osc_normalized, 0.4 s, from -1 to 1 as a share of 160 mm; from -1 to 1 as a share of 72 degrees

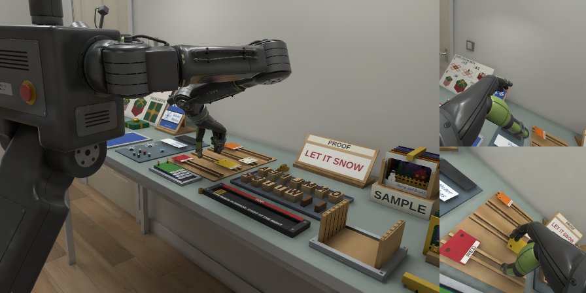R 456 -149 877, 1 -1 -100, 97 -26 1, 61, tips 15 8 125, 24 84 126, 7 85 125, -10 40 66, -21 39 59. L 495 151 1175, 51 -69 -51, -86 -43 -26, 96, tips 15 12 123, 21 -106 124, 4 -106 125, -13 -107 122, -28 -104 102. Base. Camera -461 -714 1229, 83 48 -30, 51 -86 4

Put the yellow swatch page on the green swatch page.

[0.210, -0.209, -0.072, 0.000, 0.000, 0.000, -0.28, 0.000, 0.000, 0.000, 0.000, 0.000, 0.000, 0.000, 0.000, 0.000, 0.000, 0.000, 0.000, 0.000, 0.000, 0.000, 0.000, -0.002, 0.000, 0.000, 0.000, 0.000, -1.00, 0.000, 0.000, 0.000, 0.000, 0.000, 0.000, 0.000, 0.000, 0.000, 0.000, 0.000, 0.000, 0.000, 0.000, 0.000, 0.000, 0.000, 0.000]
